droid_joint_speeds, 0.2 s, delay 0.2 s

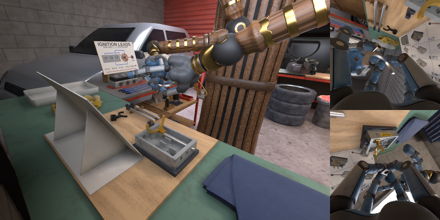R joints 72 -34 -5 116 55 -103 -119, 360 -246 218, 65 58 -49, 22 48 85, 22, tips 0 -18 178, 21 1 178, 0 24 178, -17 1 179. L joints 26 59 -131 99 -3 -2 25, 402 -224 241, -7 -87 -49, 48 40 -78, 0, tips 0 11 178, 117 0 176, 0 -9 178, -119 0 176. Torso joints 651. Base. Camera 876 114 395, -77 -48 -42, -54 84 3

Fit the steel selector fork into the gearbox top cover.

[0.00, 0.00, 0.00, 0.00, 0.00, 0.00, 0.00, 0.86, 0.000, -0.013, -0.001, 0.011, -0.002, -0.002, 0.001, 0.012, -0.001, -0.013, 0.000, -0.001, 0.00, 0.00, 0.00, 0.00, 0.00, 0.00, 0.00, 1.00, 0.000, 0.000, 0.000, 0.000, 0.000, 0.000, 0.000, 0.000, 0.000, 0.000, 0.000, 0.000, 0.000, 0.000, 0.000, 0.00]
